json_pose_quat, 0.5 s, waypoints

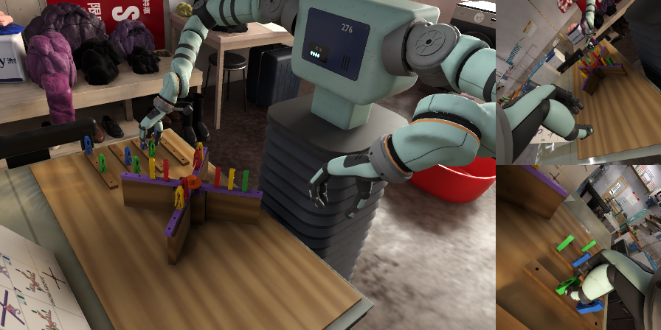R 393 -375 75, 0 0 -100, 100 -1 0, 10, tips 13 23 104, 13 56 105, 6 36 62. L 417 336 341, 0 -1 -100, -34 94 -1, 31, tips 12 -18 104, 18 -61 105, 4 -62 105. Base. Camera 831 577 703, -56 -62 -55, -78 62 9
{"right": {"position": [0.393, -0.375, 0.075], "rotation": [0.000, -0.709, -0.705, -0.002], "gripper": 0.010, "thumb": [0.013, 0.023, 0.104], "index": [0.013, 0.056, 0.105], "middle": [0.006, 0.036, 0.062]}, "left": {"position": [0.417, 0.336, 0.341], "rotation": [0.003, 0.172, -0.985, 0.003], "gripper": 0.031, "thumb": [0.012, -0.018, 0.104], "index": [0.018, -0.061, 0.105], "middle": [0.004, -0.062, 0.105]}, "base": [0.000, 0.000, 0.000]}

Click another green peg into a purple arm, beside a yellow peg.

{"right": {"position": [0.392, -0.375, 0.072], "gripper": 0.000, "thumb": [0.013, 0.029, 0.103], "index": [0.013, 0.049, 0.104]}, "left": {"index": [0.018, -0.060, 0.105]}}
